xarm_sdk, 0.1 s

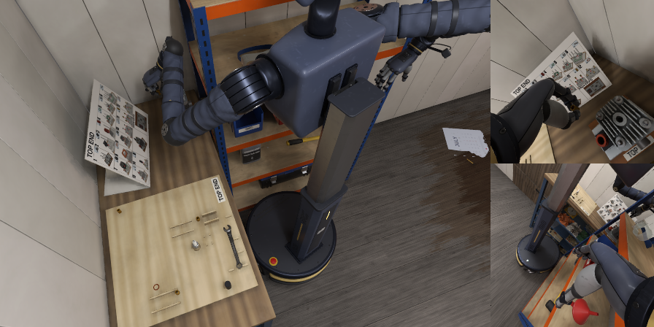R 17 -466 242, 0 0 -100, 13 99 0, 96, tips 15 -12 123, 21 106 124, 4 106 125, -13 107 122, -28 104 102. L 566 317 253, 0 0 -100, -47 -88 0, 4, tips 17 -36 123, 24 -56 125, 7 -53 125, -10 -43 56, -22 -42 51. Base. Camera -428 561 1135, 46 -30 -83, -59 -81 -4
right.set_servo_cartesian([17.3, -466.3, 241.6, 179.8, -0.1, 172.4])
right.set_gripper_position(850)
right.move_thumb(15.0, -12.0, 123.1)
right.move_index(21.1, 105.7, 124.2)
right.move_middle(4.0, 106.2, 125.3)
right.move_ring(-12.5, 106.7, 121.6)
right.move_little(-28.1, 104.4, 102.2)
left.set_servo_cartesian([565.9, 317.1, 252.7, -180.0, 0.0, -28.2])
left.set_gripper_position(34)
left.move_thumb(16.8, -35.6, 123.4)
left.move_index(23.6, -55.6, 125.4)
left.move_middle(6.7, -53.4, 124.8)
left.move_ring(-10.1, -43.2, 55.8)
left.move_little(-22.1, -41.8, 50.6)
base.move(0.0, 0.0, 0.0)

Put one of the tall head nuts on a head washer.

right.set_servo_cartesian([17.0, -466.0, 241.7, 179.8, -0.1, 172.4])
right.move_thumb(14.9, -11.9, 123.1)
right.move_index(21.1, 105.6, 124.3)
right.move_middle(3.9, 106.2, 125.3)
left.set_servo_cartesian([574.6, 298.8, 236.4, -179.5, -0.2, -20.7])
left.set_gripper_position(0)
left.move_thumb(15.8, -49.6, 118.4)
left.move_index(21.6, -47.1, 122.3)
left.move_middle(6.0, -45.9, 120.9)
left.move_ring(-10.4, -42.6, 56.1)
left.move_little(-21.6, -41.8, 50.9)
base.move(0.0, 0.2, 0.0)
